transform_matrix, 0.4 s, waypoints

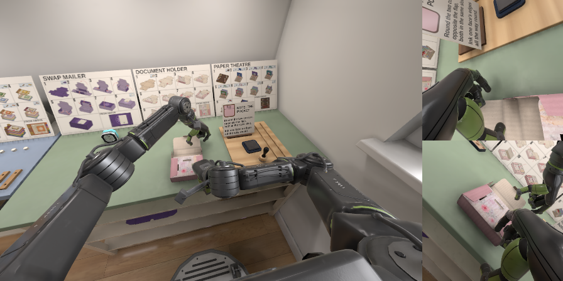R 377 -38 834, 9 3 -100, 96 26 9, 40, tips 15 10 115, 15 86 116, 6 44 74, -10 40 66, -21 39 59. L 586 -57 834, -7 23 -97, -38 89 24, 39, tips 15 -9 115, 15 -84 116, 6 -44 74, -10 -40 66, -21 -39 60. Base. Head -12 44. Camera 103 -19 1315, 70 -15 -70, -21 -98 0
right matrix: -0.256 0.963 0.088 0.377 0.967 0.255 0.028 -0.038 0.004 0.092 -0.996 0.834; gripper: 0.040; thumb: 0.015 0.010 0.115; index: 0.015 0.086 0.116; middle: 0.006 0.044 0.074; ring: -0.010 0.040 0.066; little: -0.021 0.039 0.059
left matrix: -0.923 -0.379 -0.065 0.586 -0.384 0.894 0.231 -0.057 -0.029 0.238 -0.971 0.834; gripper: 0.039; thumb: 0.015 -0.009 0.115; index: 0.015 -0.084 0.116; middle: 0.006 -0.044 0.074; ring: -0.010 -0.040 0.066; little: -0.021 -0.039 0.060
base: 0.000 0.000 0.000
head: -0.211 0.769

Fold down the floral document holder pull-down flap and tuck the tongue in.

right matrix: -0.257 0.963 0.082 0.377 0.966 0.256 0.025 -0.037 0.003 0.086 -0.996 0.832; gripper: 0.039; index: 0.015 0.082 0.117
left matrix: -0.967 -0.243 -0.070 0.555 -0.253 0.936 0.246 -0.050 0.006 0.256 -0.967 0.830; gripper: 0.038; thumb: 0.016 -0.009 0.115; little: -0.022 -0.039 0.060
base: 0.000 -0.001 0.000
head: -0.210 0.769
